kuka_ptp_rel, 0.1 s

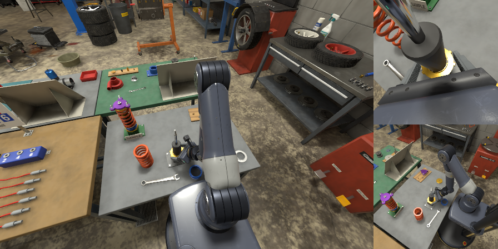R joints 8 57 133 136 54 -10, 382 85 84, 54 50 -67, 68 -73 1, 86. Torso joints 523. Base. Head -16 52. Camera 14 133 802, 60 -17 -79, -27 -96 0

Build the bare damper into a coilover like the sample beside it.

PTP_REL {A1 1.67, A2 -0.40, A3 -1.24, A4 -5.32, A5 -1.47, A6 1.05}
GRIP(103.8)
